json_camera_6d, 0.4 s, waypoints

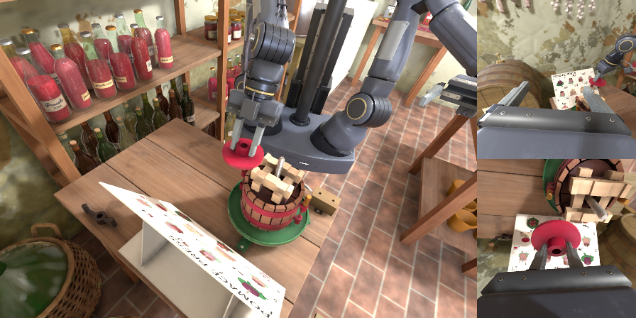R 12 -27 559, -25 88 39, 90 36 -25, 36. L 430 -95 468, -81 43 -40, -58 -51 63, 110. Base. Camera 1439, 7 -69 -72
{"right": {"position": [0.012, -0.027, 0.559], "rotation": [0.362, -0.292, 0.885, 0.898, 0.363, -0.247], "gripper": 0.036}, "left": {"position": [0.430, -0.095, 0.468], "rotation": [-0.065, -0.743, -0.666, -0.584, -0.513, 0.629], "gripper": 0.110}, "base": [0.000, 0.000, 0.000]}

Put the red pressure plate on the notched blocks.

{"right": {"position": [0.097, -0.041, 0.543], "rotation": [0.118, -0.354, 0.928, 0.983, 0.175, -0.059], "gripper": 0.026}, "left": {"position": [0.430, -0.094, 0.468], "rotation": [-0.065, -0.744, -0.665, -0.583, -0.513, 0.630], "gripper": 0.110}, "base": [0.000, 0.000, 0.000]}
